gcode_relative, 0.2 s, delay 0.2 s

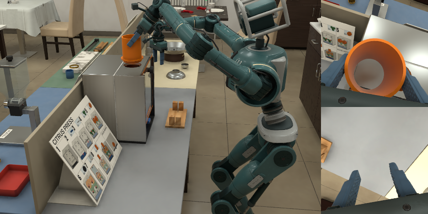R 539 -388 999, 0 -2 -100, 70 -72 2, 51. L 593 97 1244, 64 6 -77, 9 -100 0, 83. Base. Camera 251 1732 1685, 12 -90 -41, -99 -13 -1

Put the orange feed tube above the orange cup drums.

T2 G91 G1 X7.3 Y-32.2 Z-12.9 A0.0 B0.1 C-0.6 S73.2
